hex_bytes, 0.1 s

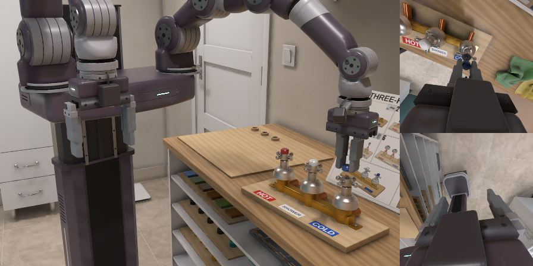R -179 231 708, 0 100 0, -77 0 -64, 94. L 328 329 845, 0 100 1, 67 0 -74, 21. Base. Camera 491, 0 29 96, 100 1 0

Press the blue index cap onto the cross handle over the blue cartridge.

800800800800800800000800800800800800800FFF800800800
